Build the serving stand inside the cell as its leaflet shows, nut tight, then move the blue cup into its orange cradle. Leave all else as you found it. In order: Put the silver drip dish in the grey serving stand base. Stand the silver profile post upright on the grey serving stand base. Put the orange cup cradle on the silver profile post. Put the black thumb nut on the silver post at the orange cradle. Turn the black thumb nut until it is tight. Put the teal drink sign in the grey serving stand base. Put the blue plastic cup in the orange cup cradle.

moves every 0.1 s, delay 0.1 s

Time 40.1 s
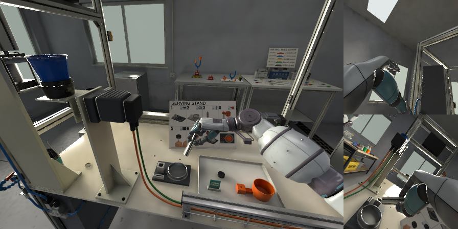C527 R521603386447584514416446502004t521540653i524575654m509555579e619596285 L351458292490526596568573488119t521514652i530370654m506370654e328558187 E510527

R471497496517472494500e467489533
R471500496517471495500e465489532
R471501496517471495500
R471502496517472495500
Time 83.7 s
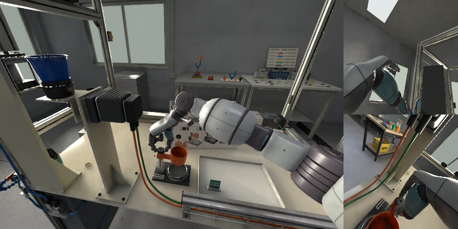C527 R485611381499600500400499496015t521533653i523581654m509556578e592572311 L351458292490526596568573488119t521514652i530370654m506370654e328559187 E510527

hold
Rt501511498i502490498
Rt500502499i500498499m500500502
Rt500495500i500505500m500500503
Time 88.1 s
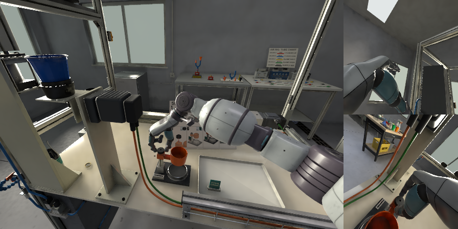C527 R485611381499600500400499496020t521530654i523584654m509555587e592572311 L351458292490526596568573488119t521514652i530370654m506370654e328559187 E510527

Rt488501500i512499500
Rt482507500i517493500
Rt483511500i516490500
Rt492511500i508490500
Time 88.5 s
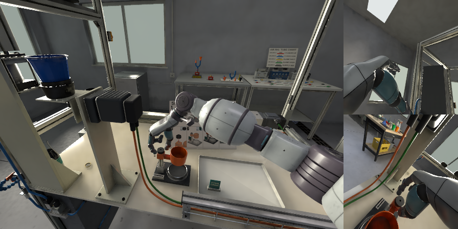C527 R485611382499600500400499496013t503534654i541579654m509555587e591572311 L351458292490526596568573488119t521514652i530370654m506370654e328559187 E510527

Rt501511499i499490499
Rt508511499i494489498
Rt509509499i494490497
Rt509505500i494493498
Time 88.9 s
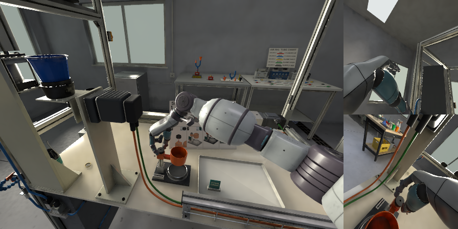C527 R485611382499600500400499496001t503543653i541572654m509555587e591572311 L351458292490526596568573488119t521514652i530370654m506370654e328559187 E510527

Rt510504500i494494498
Rt511504500i493495498
Rt512504499i492495497
Rt514505499i492495497
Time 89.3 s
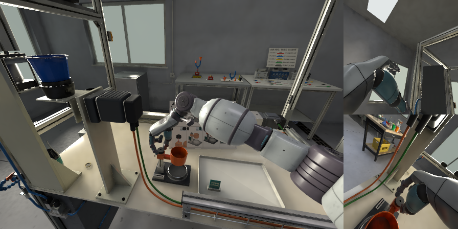C527 R485611382499600500400499496008t507538654i536576655m509555587e591572311 L351458292490526596568573488119t521514652i530370654m506370654e328559187 E510527

Rt514507498i492494497
Rt514508497i493493497
Rt512510497i494491497
hold
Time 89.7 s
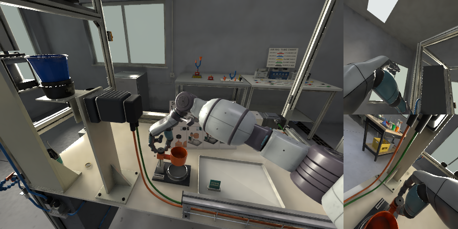C527 R485611382499600500400499496015t518533653i526581654m509555587e591572311 L351458292490526596568573488119t521514652i530370654m506370654e328559187 E510527

Rt503498500i497503500
Rt501495500i499505500
Rt499496500i502505500
Rt492499500i509501500
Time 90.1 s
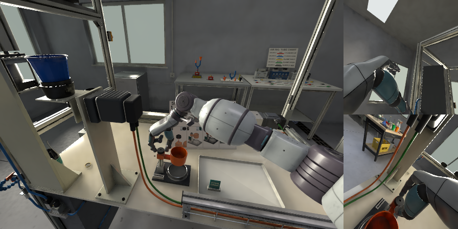C527 R485611382499600500400499496021t520529653i524585654m509555587e591572311 L351458292490526596568573488119t521514652i530370654m506370654e328559187 E510527

Rt484505500i515496500
Rt482510500i517491500
Rt487511500i511490500
Rt498510499i503490499
